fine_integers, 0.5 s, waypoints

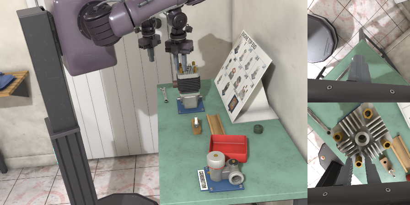R 429 -4 209, 0 0 -100, 58 -82 0, 23. L 427 321 151, 0 0 -100, 97 25 0, 0. Base. Camera -166 -1191 755, 31 83 -47, 91 -41 -11
42863,-376,20890,-29947,-9485,27,2311,42702,32117,15099,-19195,-24854,9,0,0,0,0

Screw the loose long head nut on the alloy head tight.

42891,-323,20940,-23865,-20424,18,2311,42691,32117,15113,-19194,-24853,10,37,7,-8,-4
